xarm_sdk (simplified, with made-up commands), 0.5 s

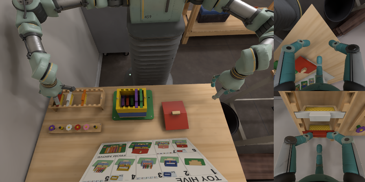R 475 -545 86, 0 -37 -93, 86 -47 19, 40, tips 0 -28 146, 26 15 146, -22 13 146. L 487 288 104, 0 0 -100, 21 98 0, 59, tips 0 38 146, 33 -19 147, -33 -19 147. Base. Camera 781 -106 705, -46 -1 -89, 3 100 -3
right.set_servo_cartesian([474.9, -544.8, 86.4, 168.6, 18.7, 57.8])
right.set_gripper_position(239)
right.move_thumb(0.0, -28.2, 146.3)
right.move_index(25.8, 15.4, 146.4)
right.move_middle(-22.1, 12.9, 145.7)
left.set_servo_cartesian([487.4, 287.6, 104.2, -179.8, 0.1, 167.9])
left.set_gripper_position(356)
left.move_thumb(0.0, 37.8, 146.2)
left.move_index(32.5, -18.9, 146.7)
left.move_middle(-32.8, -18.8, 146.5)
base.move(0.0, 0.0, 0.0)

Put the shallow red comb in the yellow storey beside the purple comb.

right.set_servo_cartesian([475.2, -545.8, 87.0, 168.5, 18.8, 57.7])
right.set_gripper_position(127)
right.move_thumb(0.0, -21.6, 145.0)
right.move_index(18.2, 10.0, 144.0)
right.move_middle(-18.3, 9.9, 144.4)
left.set_servo_cartesian([487.4, 287.8, 104.2, -179.8, 0.1, 167.9])
left.set_gripper_position(359)
left.move_thumb(0.0, 38.1, 146.3)
left.move_index(33.0, -19.2, 146.5)
left.move_middle(-32.8, -19.0, 146.3)
base.move(0.2, -0.3, 0.0)
